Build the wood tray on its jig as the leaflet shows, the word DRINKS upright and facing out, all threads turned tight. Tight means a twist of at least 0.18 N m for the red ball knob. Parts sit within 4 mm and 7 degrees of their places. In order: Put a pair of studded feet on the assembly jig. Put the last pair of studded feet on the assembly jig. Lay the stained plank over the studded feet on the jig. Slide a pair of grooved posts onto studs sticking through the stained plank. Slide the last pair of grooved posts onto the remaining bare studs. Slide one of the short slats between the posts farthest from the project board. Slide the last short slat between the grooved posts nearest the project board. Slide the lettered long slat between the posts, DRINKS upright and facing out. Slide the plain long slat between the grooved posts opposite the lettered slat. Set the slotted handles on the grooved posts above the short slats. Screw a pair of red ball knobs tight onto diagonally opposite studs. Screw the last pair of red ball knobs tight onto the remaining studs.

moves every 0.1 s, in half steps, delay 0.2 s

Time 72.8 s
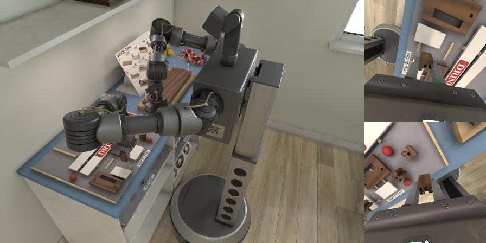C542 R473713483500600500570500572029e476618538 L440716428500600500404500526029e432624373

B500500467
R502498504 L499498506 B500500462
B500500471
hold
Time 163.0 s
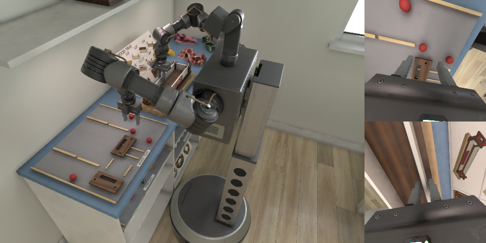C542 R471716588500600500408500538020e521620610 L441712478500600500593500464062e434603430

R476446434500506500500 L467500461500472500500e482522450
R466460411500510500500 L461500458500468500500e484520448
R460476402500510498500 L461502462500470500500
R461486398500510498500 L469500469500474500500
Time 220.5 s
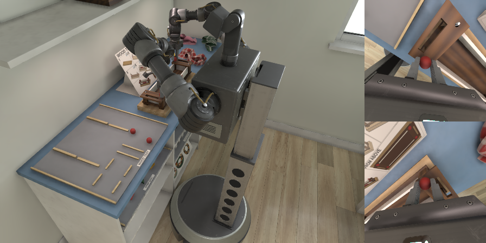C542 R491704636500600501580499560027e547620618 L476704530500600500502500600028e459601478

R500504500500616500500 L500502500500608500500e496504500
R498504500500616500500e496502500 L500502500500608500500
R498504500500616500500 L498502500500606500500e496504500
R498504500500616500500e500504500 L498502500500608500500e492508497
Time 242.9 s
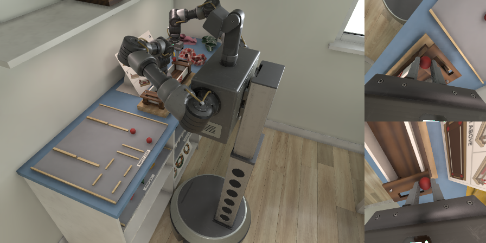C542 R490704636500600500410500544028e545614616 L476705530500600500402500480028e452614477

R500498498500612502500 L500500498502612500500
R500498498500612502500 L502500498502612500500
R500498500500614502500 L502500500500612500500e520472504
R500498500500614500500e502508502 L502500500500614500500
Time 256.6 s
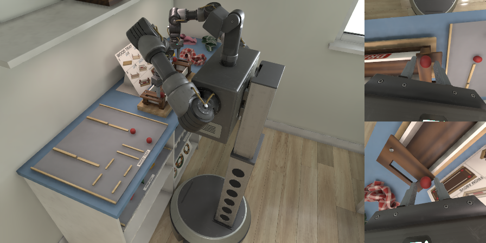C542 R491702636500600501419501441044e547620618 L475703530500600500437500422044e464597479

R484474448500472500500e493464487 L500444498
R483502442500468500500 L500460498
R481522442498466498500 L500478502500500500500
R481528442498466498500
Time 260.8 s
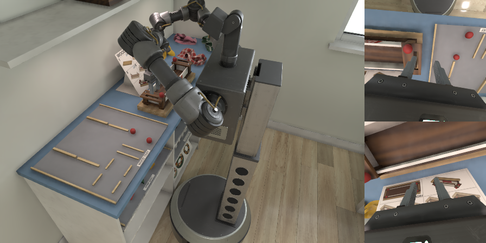C542 R464701603500600501462501408044e522612611 L467690518500600500448500414044e460593460

R485502420500460498500 L491544425500464500500
R483504418500460498500e462488473 L491548425500462500500
R485504418500460500500e462486471 L493546423500462500500
R489502421500460500500e462488471 L495544423500462500500
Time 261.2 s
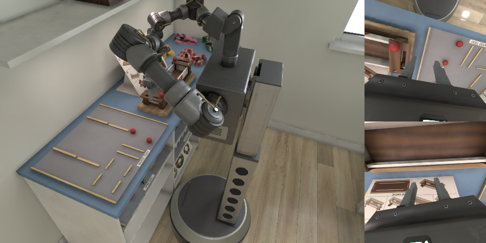C542 R462697590500600501483501401044e517609608 L466692505500600500467500405044e452594451

R489502419498460500500e461492468 L495544423500464500500
R487504419498460500500 L493546423500464498500
R485504420500460500500 L491546423500462498500
R485504420500460500500 L493546425500462500500
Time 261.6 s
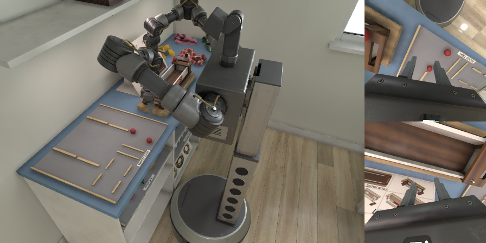C542 R460697574500600502512502401044e509607601 L465702489500600500494500400044e444600441

R487504421500462500500 L493546425498464500500
R489504421498462498500 L494544429498464500500
R487502421498460498500e456490448 L496544449500468500500e481532470
R487502421500460500500 L496542472500476500500
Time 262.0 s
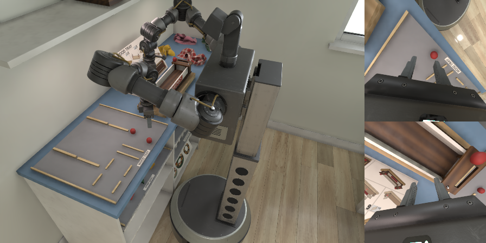C542 R457698557500600502540502408044e500606593 L463712473500600500521500402044e437608430

R487504421500460500500 L499526488500486500500
R487504421500460500500
R487502421498460500500
R489504421498462500500
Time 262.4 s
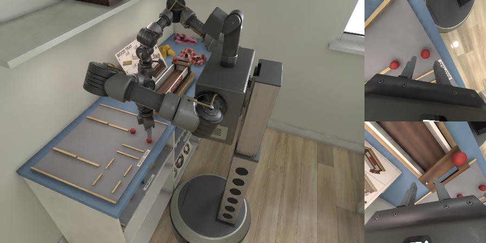C542 R454699540500600502564501423044e491605582 L463720466501600500538500408044e433614426

R489508423500460500500e467498437
R488512431500462500500e471498439
R492522453500468500500
R496530476500472500500
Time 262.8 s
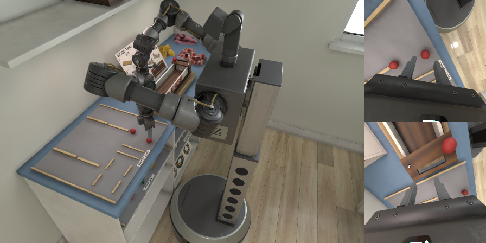C542 R452700524500600501584501445044e483605569 L463720466500600500539500408044e433614426

R499522494500484500500 L500500502
hold
hold
hold
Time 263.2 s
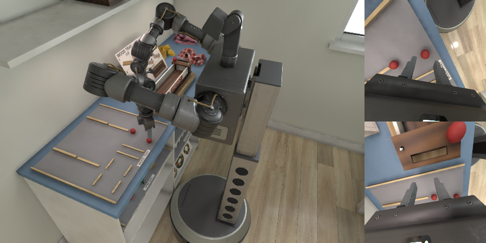C542 R450705517500600501593500462044e480607562 L463720466500600500539500408044e433614426

hold
hold
hold
hold
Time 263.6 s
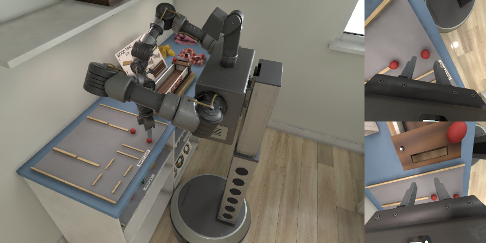C542 R450705517500600501593500462044e480607563 L463720466500600500539500408044e433614426

hold
L500502500
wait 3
L502516502
L504534502
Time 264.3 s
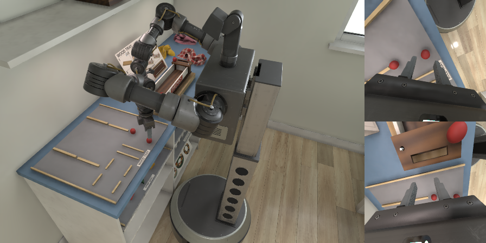C542 R450705517500600501593500462044e480607563 L463720466501600500539500408044e433615426

L502548500
L500550500
L500540500500500502500
L502528500
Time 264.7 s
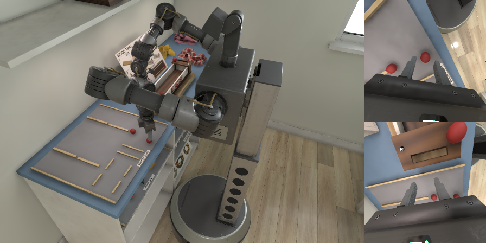C542 R450705517500600501593501462044e480607563 L463725466501600500539500408044e432620427

L502514500
hold
hold
L500500500500500500460
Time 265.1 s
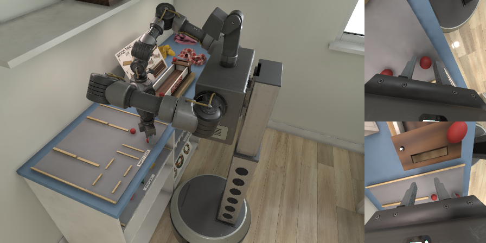C542 R450705517500600501593500462044e480607563 L463732466500600500539500408044e432626429

L500500500500500500460
L500498500500500500460
L500498500500500500462
hold
hold
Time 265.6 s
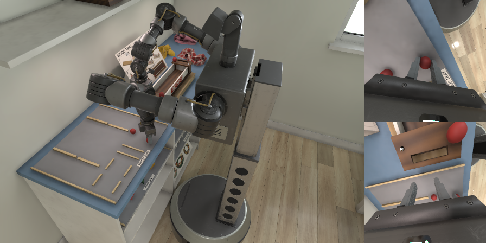C542 R450705517500600501593500462044e480607563 L463732466500600500539500408028e432626429

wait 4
R497486490 L497478494
R492478473 L490458481
R483498442 L470450453e496448433
R475528418 L454454424e495452399
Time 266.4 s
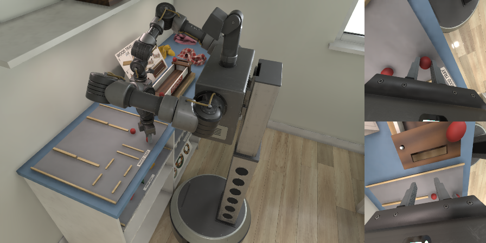C542 R450703516500600501593500462044e480607562 L462729466500600500539500408027e432625428

R468546403 L444458409e499456377
R465548401 L442460407e507462374
R468548403 L442458411e515470373
R472546411 L447458415e519490373
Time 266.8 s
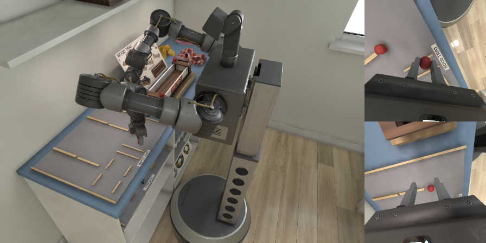C542 R445708502500600501593500462044e474611548 L455721453500600500539501408027e431615409

R482546436 L458468430498500500500e519498399
R489544465 L468478449e516498431
R495528490 L482488474
R498510502
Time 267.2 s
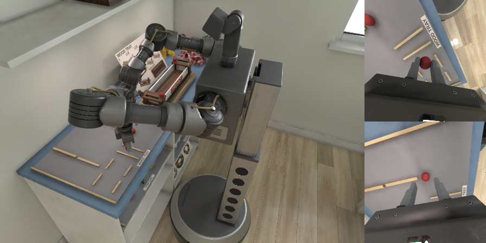C542 R440719483500600502593500462044e470620529 L443713434500600501539501408027e435612384

hold
hold
L500500498
hold
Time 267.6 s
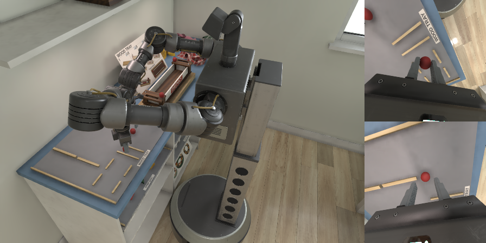C542 R439721483500600501593500462044e470623527 L442711432500600500539500408027e436611380

R500500500
hold
hold
hold
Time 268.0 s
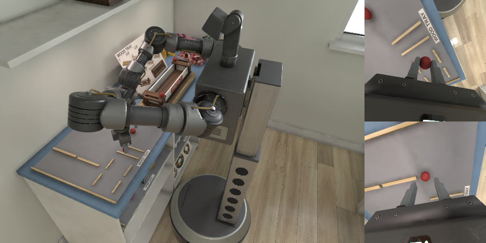C542 R439721482500600501593501462044e470623527 L441712432500600500539500408027e436611380

hold
hold
hold
R500500502
hold
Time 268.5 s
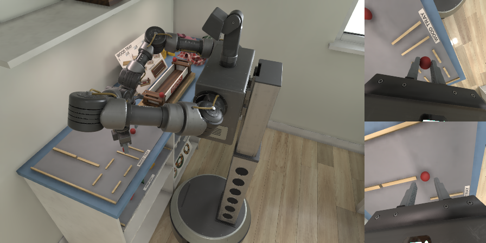C542 R439721482500600501593501462044e470623527 L441712432500600500539500408027e436611380

L500500500
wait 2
R500516502498500500500
R500532502
R500544502
R500544500
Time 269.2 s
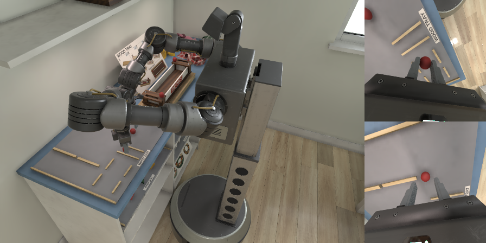C542 R439721482500600501593501462044e469624527 L441712432500600500539500408027e436611380

R502538500
R502528500
hold
R500504500
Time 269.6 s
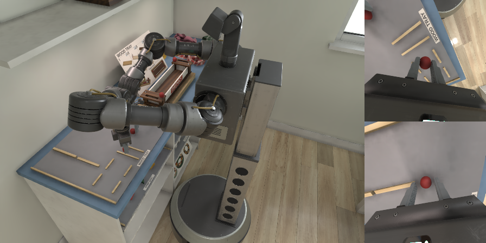C542 R439731483500600501593500462044e469631527 L441712432500600500539500408027e436611380

hold
R500502500500500500460
R500502500500500500460
R500502500498500500460
R502502500498498500462
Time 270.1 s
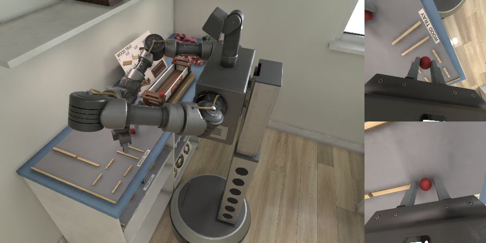C542 R439733483500600501593500462044e468632527 L442712432500600500539500408027e436611380

hold
R500500500500500500500
hold
R500500500
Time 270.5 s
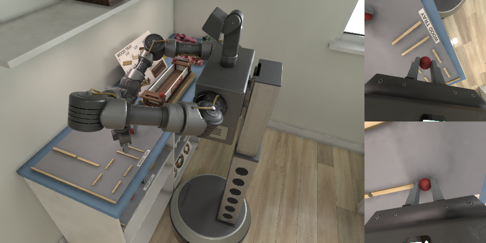C542 R439733483500600500593500463027e468632527 L441712432500600500539500408027e436611380

hold
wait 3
R500478500
R500456500
R500444500
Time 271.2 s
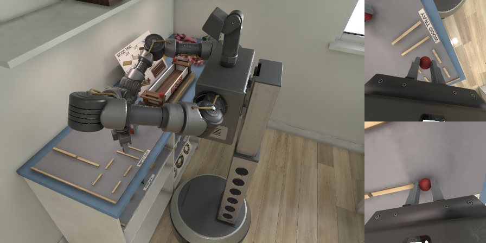C542 R439733483500600500593500463027e468632527 L441712432500600500539500408027e436611380

R502450502
R502468500
hold
hold
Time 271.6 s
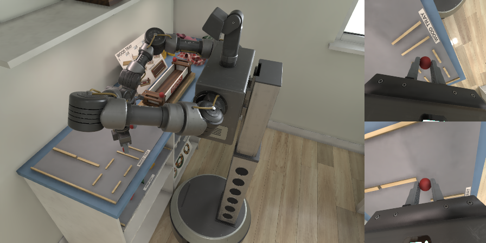C542 R439722483499600500593500463027e469625529 L442712432500600500539500408027e436611380

hold
R500500500 B500500495
B500500481
L500500502 B500500463
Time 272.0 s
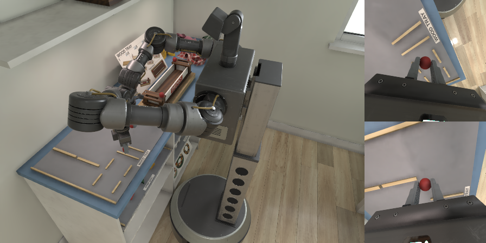C542 R439722483500600500593500463027e469624529 L441712432500600500539500408027e436611380

R499500506 L499500506 B500500451
B500500450
B500500459
B500500477
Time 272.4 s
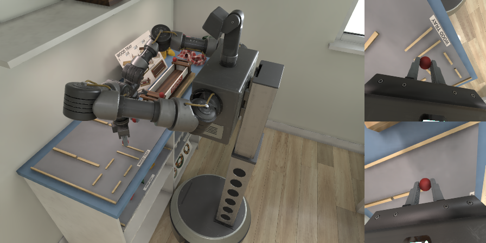C542 R442722497500600500588500452027e476624537 L439712446500600500528500404027e429611392

hold
R501498492 L501500492
R500500496 L500500496
hold
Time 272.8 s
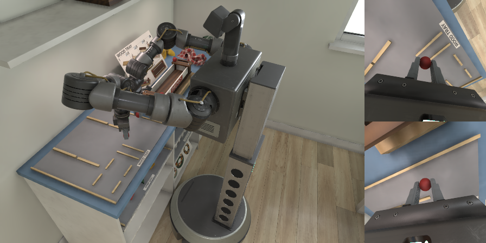C542 R444722504500600500585500447027e482624544 L438712454500600500522500402027e424611403

hold
hold
hold
R500496498
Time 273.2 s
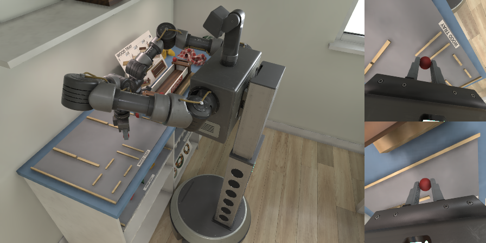C542 R444722504500600500585500447027e482624544 L438712453500600500522500402027e424611402

R500478500
R502452504
R509426513500496500500
R516414525500490500500 L502498504
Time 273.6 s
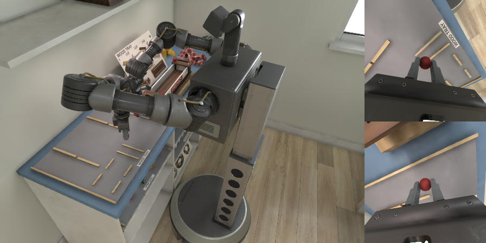C542 R444720503500600500585500447027e482623544 L438712453500600500522500402027e424611402

R530424551500480500500 L504494522500494500500
R544446574500470498500e540442574 L508488547500486500500
R552470591500464498500e545454584 L513482577500478500500
R554484597500462498500e548468589 L518476598500472500500
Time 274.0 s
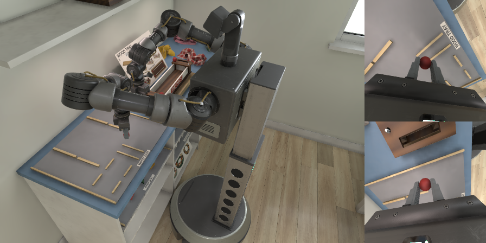C542 R449703510499600500590501456027e487611551 L438711455500600500525500403027e424611404

R556492597500462500500e550478589 L519476606500468500500
R556492595500464500500e555480585 L517474608500468500500
R556494593500464498500e559482579 L517474606502468500500
R554494593500462498500e562484574 L519476604502468500500
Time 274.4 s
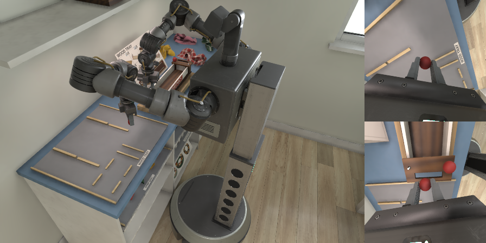C542 R460700531499600500598501482027e497604569 L441706476500600499544499410027e425607422

R554492593502462500500e568484572 L519474606500468500500
R554492593502464500500e570486568 L517474608500468500500
R556492595500464500500e575490565 L517474608500468502500
R556492595500462498500 L519474606502468502500
